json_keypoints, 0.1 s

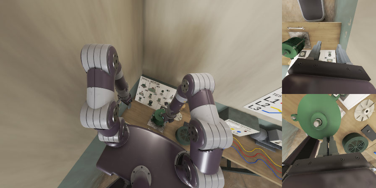R 326 -64 187, 0 0 -100, 67 -75 0, 9. L 284 264 298, 0 0 -100, 28 96 0, 50. Base. Camera 8 28 953, 52 22 -83, 38 -92 0
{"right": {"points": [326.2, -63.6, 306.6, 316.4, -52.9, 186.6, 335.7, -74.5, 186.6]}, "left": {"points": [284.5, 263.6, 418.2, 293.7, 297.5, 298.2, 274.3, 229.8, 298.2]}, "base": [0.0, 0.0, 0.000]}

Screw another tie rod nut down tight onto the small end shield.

{"right": {"points": [326.5, -63.2, 307.0, 311.6, -47.0, 187.0, 340.9, -79.7, 187.0]}, "left": {"points": [284.7, 263.9, 418.1, 293.9, 297.7, 298.1, 274.5, 230.1, 298.1]}, "base": [-0.1, -0.1, 0.000]}
